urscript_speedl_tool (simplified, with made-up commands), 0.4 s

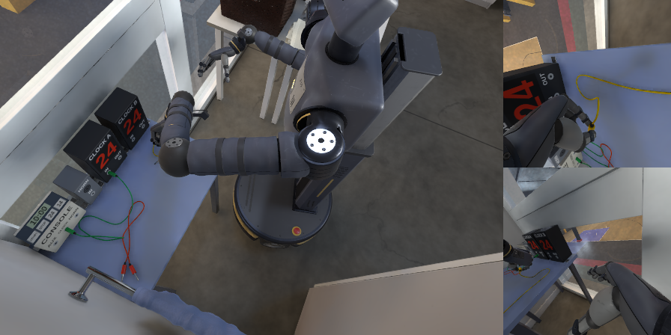R -70 961 846, -17 58 -80, -98 0 20, 96, tips 15 -12 123, 21 106 124, 4 106 125, -13 107 122, -28 104 102. L -232 974 485, -17 55 -82, 58 -62 -53, 1, tips 16 -36 124, 16 -58 126, 7 -45 63, -10 -43 56, -22 -41 51. Base. Camera 1052, 8 91 41, 100 -9 0

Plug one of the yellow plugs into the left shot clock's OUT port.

right: speedl(in_tool([0.000, 0.000, 0.000, 0.00, 0.00, 0.00]), a=5)
right: rq_move(0)
right: set_thumb([0.000, 0.000, 0.000])
right: set_index([0.000, 0.000, 0.000])
right: set_middle([0.000, 0.000, 0.000])
right: set_ring([0.000, 0.000, 0.000])
right: set_little([0.000, 0.000, 0.000])
left: speedl(in_tool([-0.067, -0.029, 0.037, 0.25, -0.43, 0.50]), a=5)
left: rq_move(255)
left: set_thumb([0.000, -0.013, -0.007])
left: set_index([0.000, 0.013, -0.007])
left: set_middle([0.000, 0.000, 0.000])
left: set_ring([0.000, 0.000, 0.000])
left: set_little([0.000, 0.000, 0.000])
set_base([0.000, 0.000, 0.000])
